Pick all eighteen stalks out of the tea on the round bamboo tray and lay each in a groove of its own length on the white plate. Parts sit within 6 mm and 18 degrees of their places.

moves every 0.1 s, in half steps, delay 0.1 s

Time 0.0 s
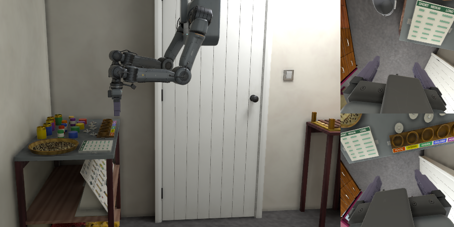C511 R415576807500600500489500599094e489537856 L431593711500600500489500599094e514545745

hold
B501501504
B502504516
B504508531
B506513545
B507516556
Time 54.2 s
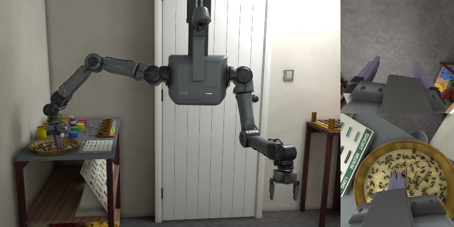C511 R346647732525594476432500427002e393530759 L630674630500600500400500503094e608626718

R503486500500502500500
R511472505500506500500
R528466514500516500500
R548468529500526500500
R574476543500532500500
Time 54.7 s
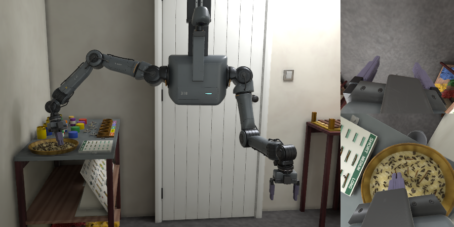C511 R349642733524594475428500431002e395523762 L630674630500600500400500503094e608626718

R593486553502534499500
R603494556500534497500e542440551
R603498556499534498500e541450546
R601500557500534500500
R600502556500534500500
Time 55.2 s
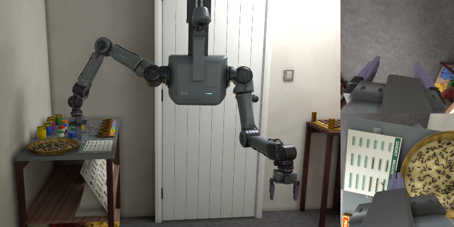C511 R373638747514594469409500458002e406506776 L630674630500600500400500503094e608626718

R588508549499534498500
R572516541499532498500
R551524529502526499500
R534528520502518499500
R517520510500510500500
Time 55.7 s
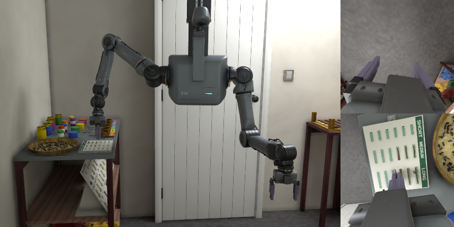C511 R395641760504594466401500487002e413502787 L630674631500600500400500503094e608626718

hold
hold
hold
hold
R500504500500498500500
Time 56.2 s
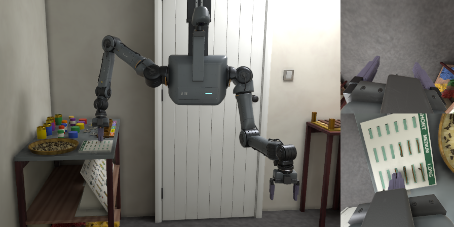C511 R397644761503594466400500492002e413504788 L630674630500600500400500503094e608626718

R498508501500498500510
R498506501500498500508
hold
hold
hold
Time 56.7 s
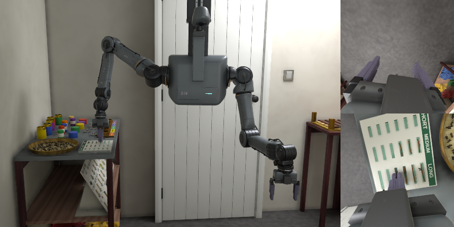C511 R397645761503594466400500490002e412505788 L630674630500600500400500503094e608626718

hold
R499498498500498500500
R491488492500488500500
R478476484500474500500
R459472471500464500500
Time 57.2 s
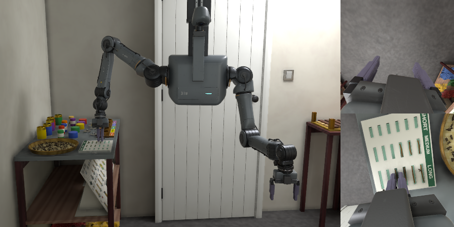C511 R396644761505594466401500486010e412504787 L630674631500600500400500503094e608626718

R438476456500458500500
R420482445500454500500
R408490436500452500500
R404496434500450500500
R407502434500450500500
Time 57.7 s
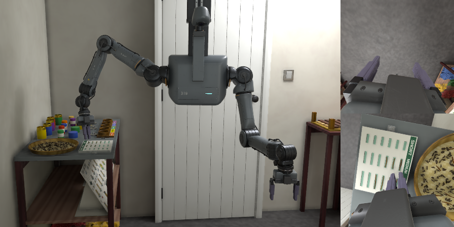C511 R378638748518594471414500448010e406505775 L630674630500600500400500503094e608626718

R416508443500450500500
R430516452500452500500
R448526466500462500500
R467530479500474500500
R483520490500486503500
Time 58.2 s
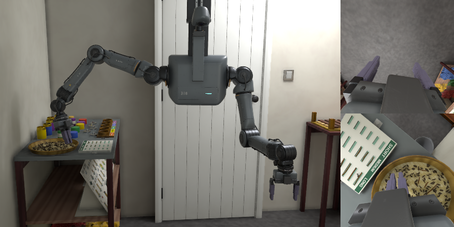C511 R358641734529594481443501418010e396520759 L630674630500600500400500503094e608626718

hold
hold
R500500500
R500502500
R500508500500502500500
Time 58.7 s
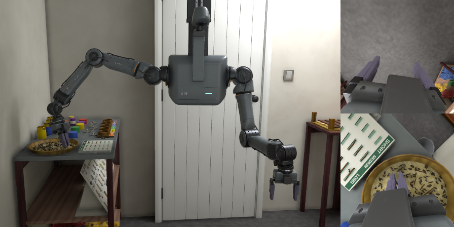C511 R355644732530594483451500413010e395523756 L630674630500600500400500503094e608626718

R500514500
R500514500500502500500
R500508500500502500490
R500504500
hold
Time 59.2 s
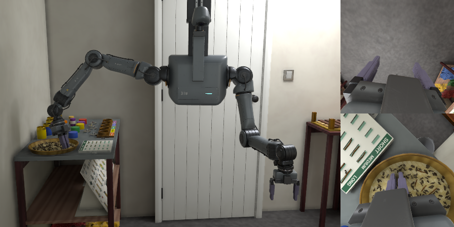C511 R355647732529594483449500414010e394525756 L630674630500600500400500503094e608626718

hold
R503498500
R504486499500504500500
R508472497500510500500
R517466493500526500500
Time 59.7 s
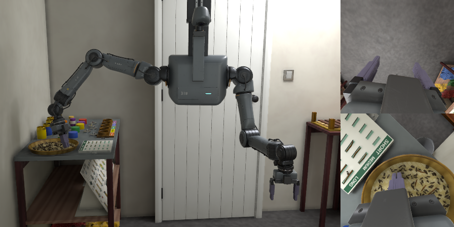C511 R356645732529594482447500415002e395524757 L630674630500600500400500503094e608626718

R534468485500540500500
R555476480499548498500
R567486476499550498500
R571494475500552500500
R571500475502552499500
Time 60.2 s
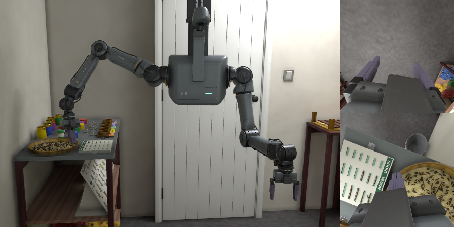C511 R369638727519594472418500443002e400512767 L630674631500600500400500503094e608626718

R563508478500550497500
R551514482500548500500
R536522488500540500500
R524528492500530500500
R512520496500516500500
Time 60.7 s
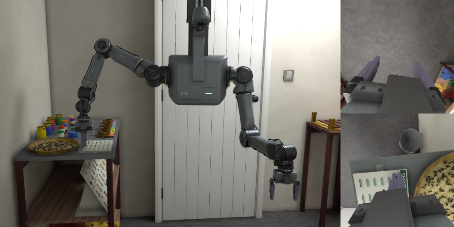C511 R383642722506594467401500483002e404510775 L630674630500600500400500503094e608626718

hold
R498502501
hold
hold
hold
R498504501500494500500
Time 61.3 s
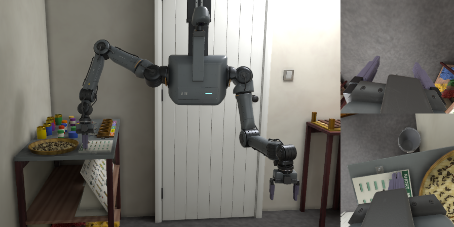C511 R384644722505594466401500488002e403511775 L630674630500600500400500503094e608626718

R498506501500490500510
R500504500500492500508
hold
R500500500
hold
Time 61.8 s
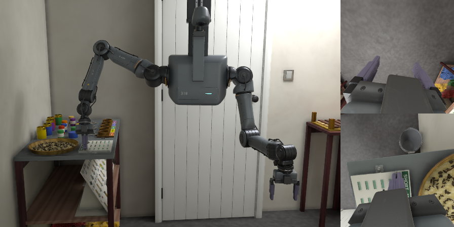C511 R384645722506594467402500482008e402512774 L630674630500600500400500503094e608626718

hold
R498498501500498500500
R494488505500486500500
R485478513500472500500
R471474524500462500500
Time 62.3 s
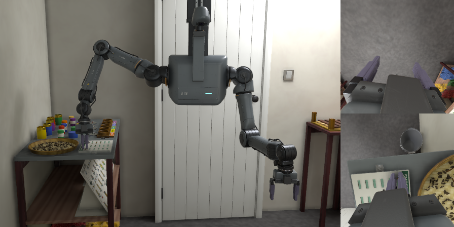C511 R383644723508594467402500478009e403511774 L630674630500600500400500503094e608626718

R459474535500454500500
R444480546500448500500
R435488553500446500500
R433496557500446500500
R433500557500446500500
